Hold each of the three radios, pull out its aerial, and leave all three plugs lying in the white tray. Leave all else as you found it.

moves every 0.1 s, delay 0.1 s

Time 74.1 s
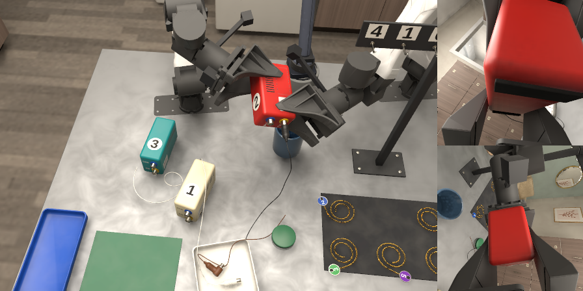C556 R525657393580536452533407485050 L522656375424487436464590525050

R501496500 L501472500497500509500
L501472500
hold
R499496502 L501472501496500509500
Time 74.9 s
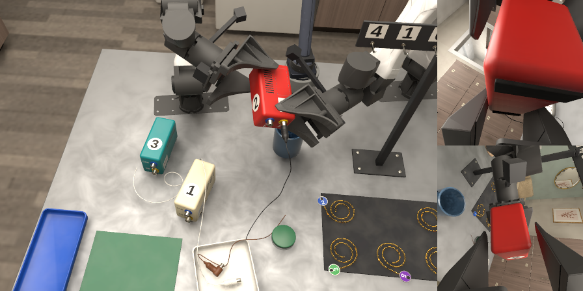C556 R518655396580536452533407485075 L522657375424488436464590525050

R478482518 L504475505493500502500
R490488509 L507480509490500495500
L511482513488500490500
L515484514487501487500
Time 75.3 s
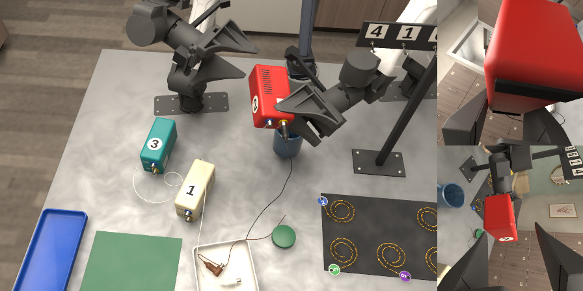C556 R512651400580535452533407486075 L523659376423494436476595521050

L517485513486501487500
L518485511486501487500
L519486508485502488500
R502497502499498500493 L519487507485502488500
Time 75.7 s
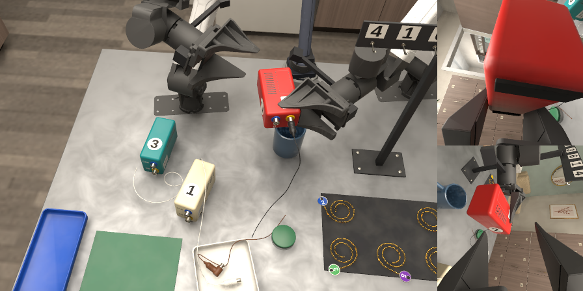C556 R512651400580535452532407485075 L528663380422508438502599510050

R511502501502494505500 L519487507485503488500
R521506498505491510492 L518487509485503488500
R529509497506488514500 L518487509485504488500
R532510495507489515493 L518488509485505488500
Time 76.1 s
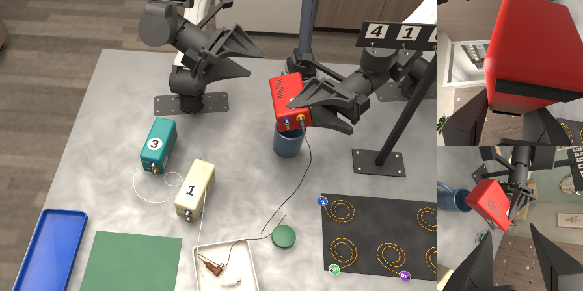C556 R518653401581545462542411483061 L534668383422519440526596497050

R533511492507489516500 L518489510485505488500
R533510491507489516493 L518490512485506487500
R533510490507489515500 L518490513486506487500
R534510489507489515494 L518491515487507487500
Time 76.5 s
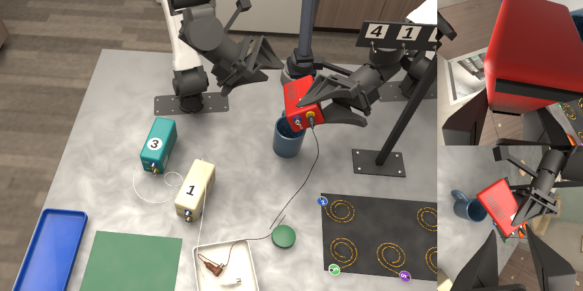C556 R528658400574564480561423482047 L541673388424531443548586483050

R536511488507489515500 L517491516487507487500
R536510489508489515493 L515490518487507487500
R535510491508489515500 L513488522487507487500
R533509491509490515500 L512487525488507487500
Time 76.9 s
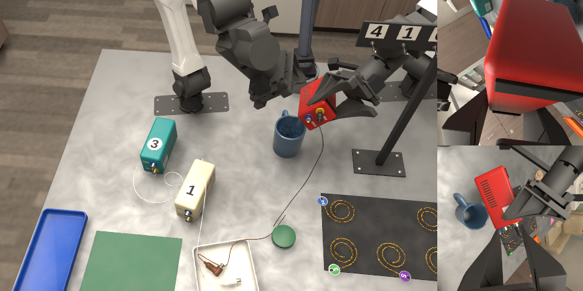C556 R540662397563578497577437487034 L550679395429546446567569471050

R524508494507494511500 L512485528488507487500
L510484527488506489500
L504482518491504495500
hold
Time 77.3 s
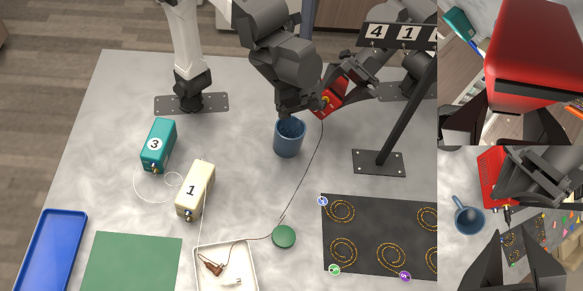C556 R545664396556583504583445488034 L556682405436556448577551461050

hold
L491476496495500508500
hold
hold
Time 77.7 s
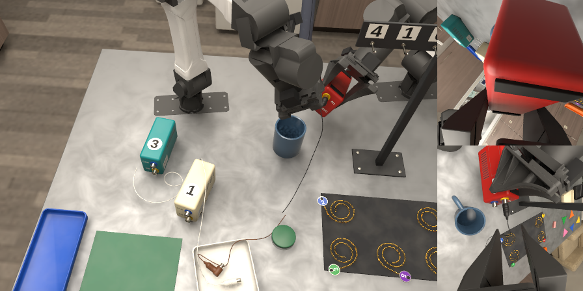C556 R545664396556583504583445488034 L557683407437558448578548460050

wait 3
R509513504504504505500
R517526509508507509500
R522538511509507510500
R521541511508506509500
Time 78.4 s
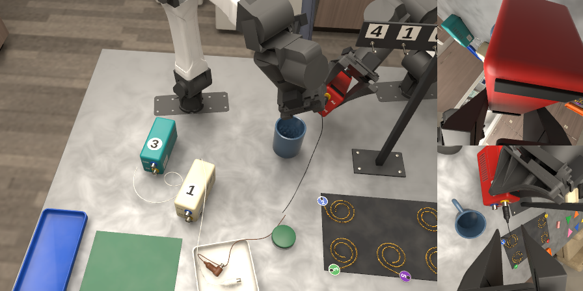C556 R549668398551586506585450482034 L557683407437558448578548460050

R517535507
R512526504
R507517502
R504511501501501501466
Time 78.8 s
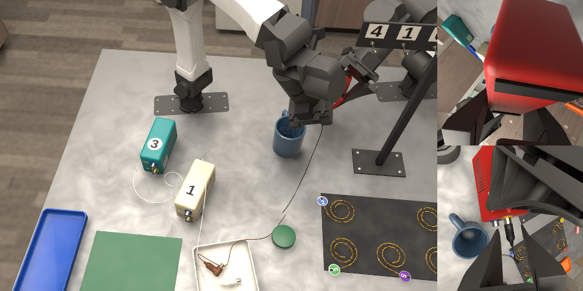C556 R554678400547588509587456476034 L557683407437558448578548460050

R502508501
R501507501
hold
hold
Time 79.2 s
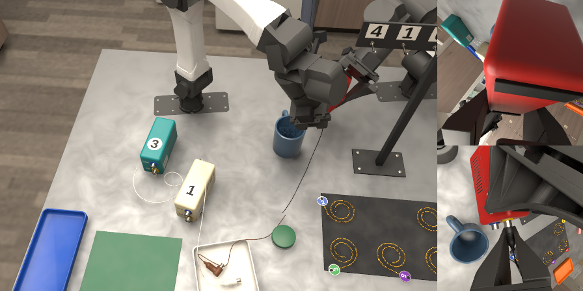C556 R555679399547588508586456475012 L557683407437558448578548459050

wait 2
R500505494498501501500 L492483502498502506500
R500504486495503501500 L494490508501504503500
R500503479493504501500 L497496514503506500500
R500502473490505501500 L499503520506508498500
R498500466488506501500 L502509526509509496500
R497499458485508501500 L505515532511511493500
R496497451482509501500 L509521539514513491500
R495495443480511501500 L513528545517515489500
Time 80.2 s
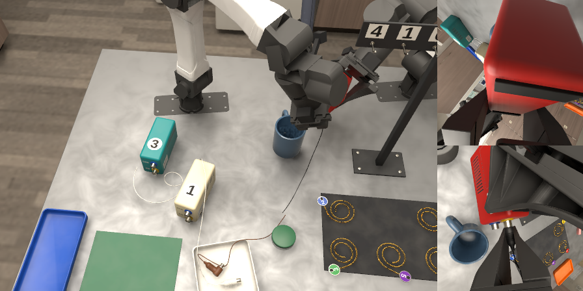C556 R554680399547588508586456476012 L557683407438559449578547459050

R495494436478513501500 L518533551520516486500
R494492431476515501500 L521536556522518485500
R498491448481511499500 L516526543
L506509520
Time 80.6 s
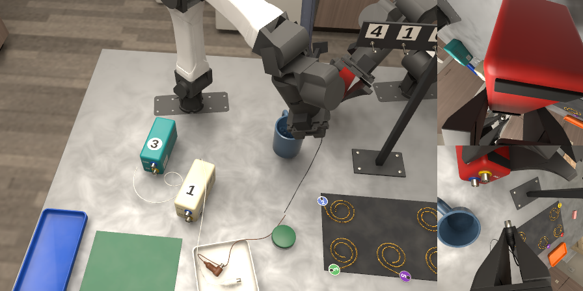C556 R553678384546588488584452474012 L562693419442574467579543456050

L496497507503503502500
R501497494
hold
hold
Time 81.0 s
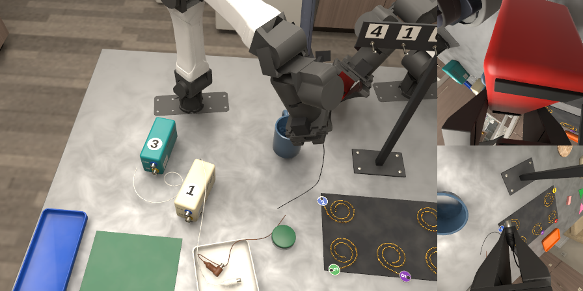C556 R553678382546588484584452474012 L564695422444578472579542456050

hold
hold
hold
hold
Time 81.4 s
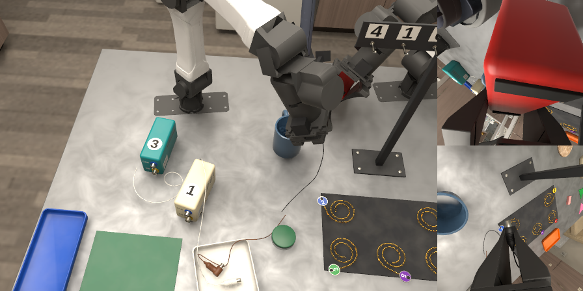C556 R553678382546588484584452474012 L564695422444578472579542456050

hold
hold
hold
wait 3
R486502480501506500500 L486482484497495508500
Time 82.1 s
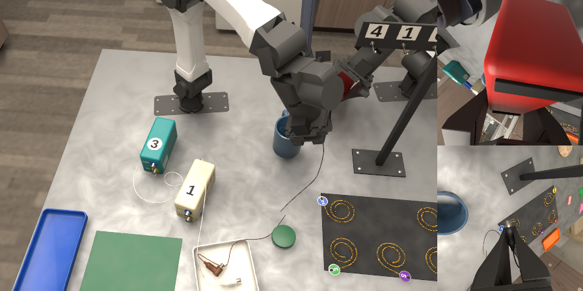C556 R553678382546588484584452474012 L564695422444578472579542456050

R471507464506511501500 L479473468494490513500
R460512453510516501500 L473463455492486517500
R457514453512517501500 L470456449491484520500
R456515455512517501500 L469453449491484522500
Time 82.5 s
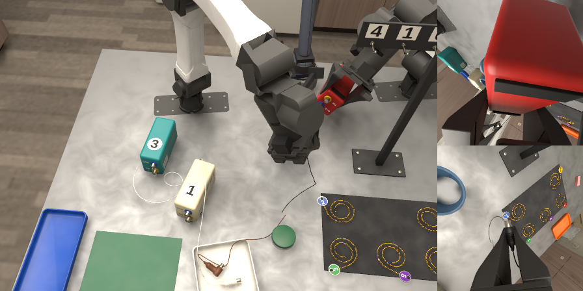C556 R544681370542589484580455460012 L561692413442573463581546463050

R455514457512516501500 L468452451491485523500
R455515458513516501500 L468453454493486524500
R454515459513517501500 L466453457494486525500
R454516458513517501500 L466454460496487527500
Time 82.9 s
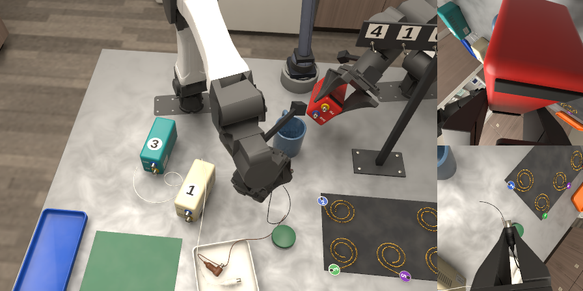C556 R527687353537592490569466436012 L553682398437557447576560475050

R454516457513517501500 L465454464497489528500
R455515456513517501500 L465454467498491529500
R455515456513517501500 L464454472499492529500
R455515456513517501500 L465455475500494530500
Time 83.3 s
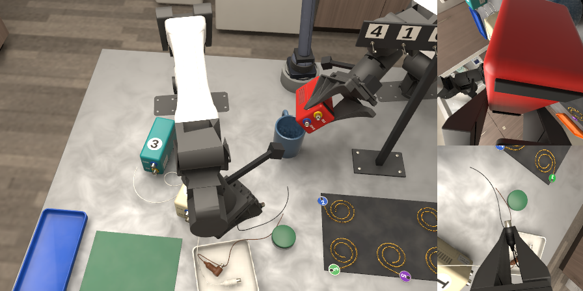C556 R512692338533594496555477419012 L544676388433544440563576485050

R456517459513516500500 L466454478501495531500
R467514471510512500500 L467454480502496531500
L468455483502496531500
L471456485503497531500
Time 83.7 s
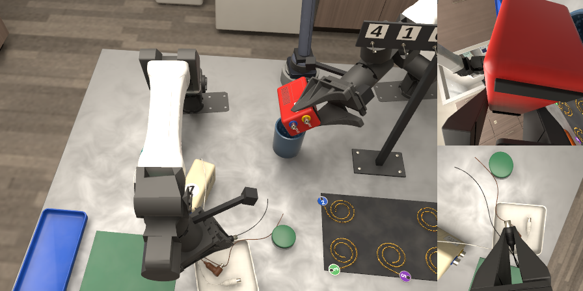C556 R501696328533595502543487411012 L536671383428532438546589493050

R497501497 L473455487503498531500
L476455489503499531500
L478456490504499531500
L482457492504499531500
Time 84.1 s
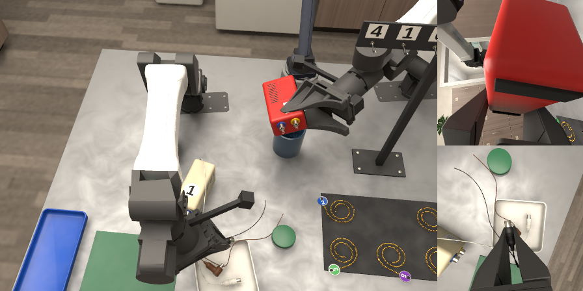C556 R500696327533595502542487410012 L528666379424517437519598504050

R499503499501501500500 L485457493504500531500
L488457495504500531500
L490459496504501531500
L492460497504501531500
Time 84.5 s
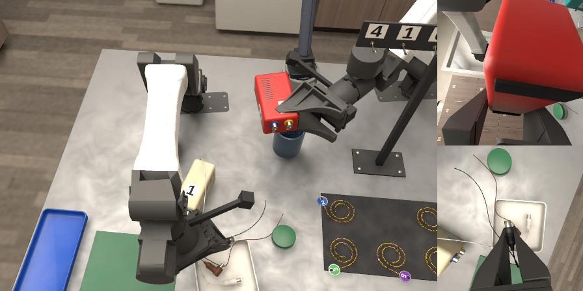C556 R500696327533595502542487410012 L524661376423504436494599513050

L493462498505502530500
L495462499505502530500
L498462499504501529500
L500464500501501524500
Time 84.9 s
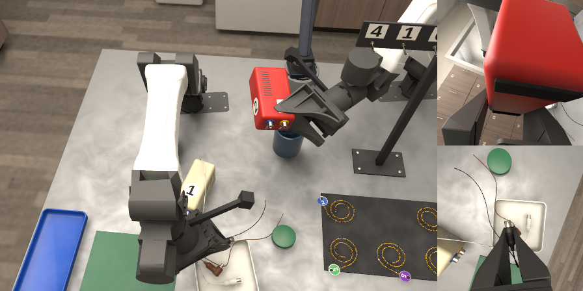C556 R500696327533595502542487410012 L522658375424492436471593523050

hold
hold
L502468502496500512500
hold
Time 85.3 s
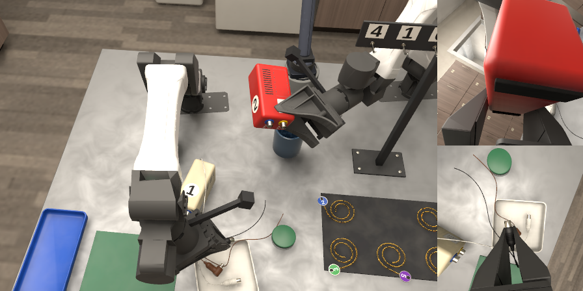C556 R500696327533595502542487410012 L521657375424489436465590525050

R500504499500500500500
R503509498498494499500
R506516497495488497500
R509521496493483496500
R512523497492481495500
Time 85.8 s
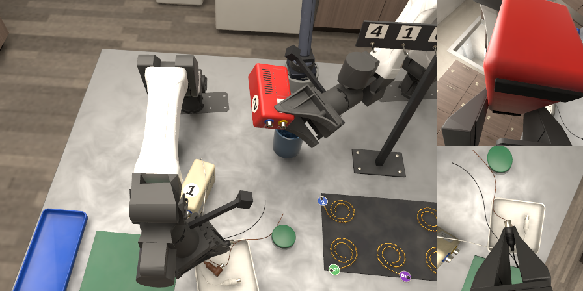C556 R501699326534594500551481416012 L521657375424489436465590525050

R514525497491480495500
R515526497491479494500
R514528497492480495500
R512530498493482495500
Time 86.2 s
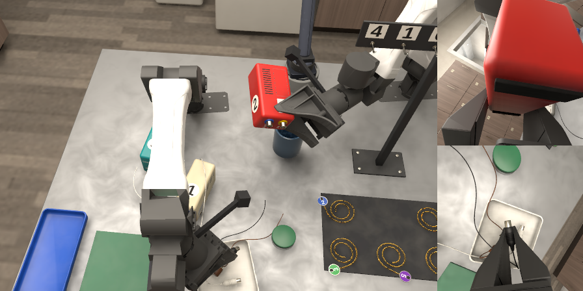C556 R505705324539592498566470431012 L521657375424489436465590525050

R509530500496487497500
R508529501498492498500
R506522502
R505515502501498498512
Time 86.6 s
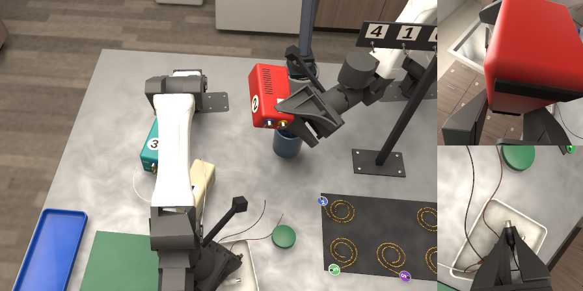C556 R507714323542591498574464443012 L521657375424489436465590525050

hold
R504508502501499499500
hold
R502507502
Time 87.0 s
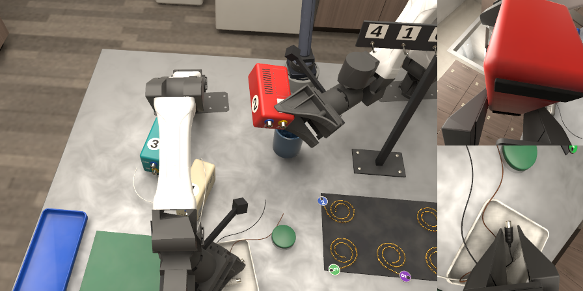C556 R507714323543590497574464443024 L521657375424489436465590525050

R501501503
R500495503
R500488503
R499479502501499499504
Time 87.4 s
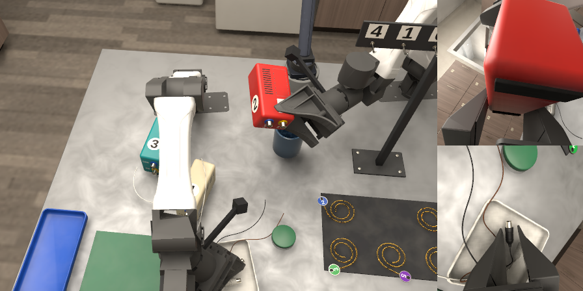C556 R507713324543590499574465443024 L521657375424489436465590525050

R495463502498499499500
R493450506496500498510
R492443519493501494500
R494443533489501491512
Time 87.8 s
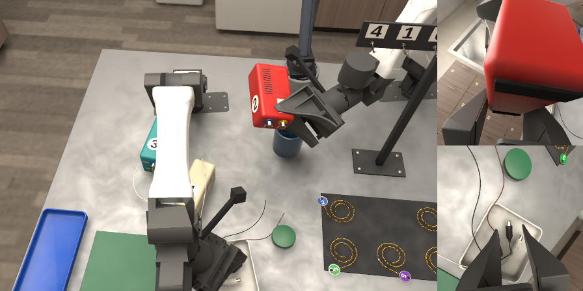C556 R505702327544590498573462443038 L521657375424489436465590525050

R496448548486501488500
R499456556486501487513
R500462559486501486500
R500465560486501486512
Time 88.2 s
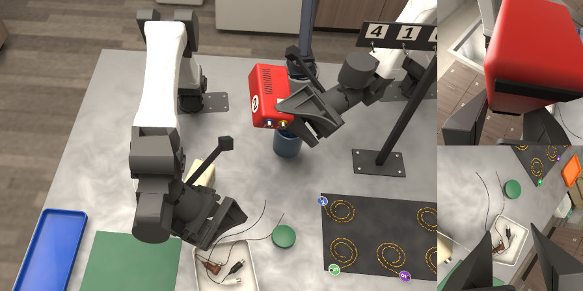C556 R504685343557581483566444450063 L521657375424489436465590525050

R499464559486501487500
R500462558486501487500
R500460557486500487500
R501459557487500487500
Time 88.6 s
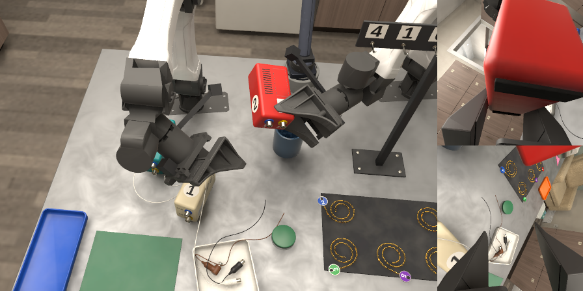C556 R503672362568567470555427460075 L521657375424489436465590525050

R502460559487499488500
R505462560488499488500
R509465561487500488500
R513468562487500488500
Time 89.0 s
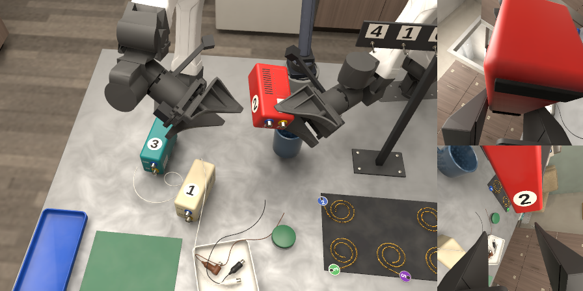C556 R504660379575554461545416471075 L521657375424489436465590525050

R518473563487500489500
R521478559487500489500
R517486542491501492500
R510493522
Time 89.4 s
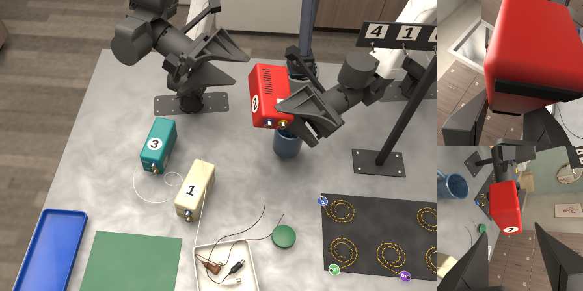C556 R510650401581536453533407486075 L521657375424489436465590525050

hold
hold
R512512503503497499500
R524522501507495499500
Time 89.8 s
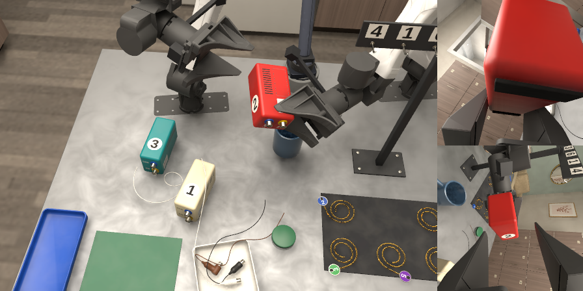C556 R511651402581535453533407486075 L521657375424489436465590525050

R534526496
R537520490
R531512488500500498500
R522511489
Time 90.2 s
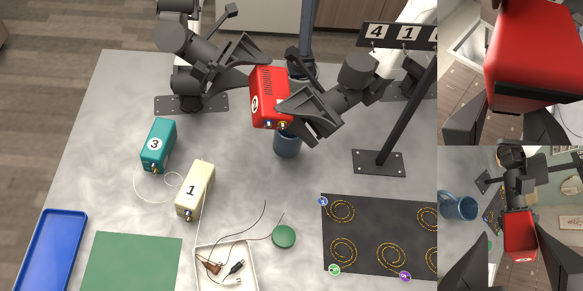C556 R521657400583537459533407483075 L521658375424489436466591525050

R512509493
R506506497500501500460
R503503498499501500460
R502502496499501500460
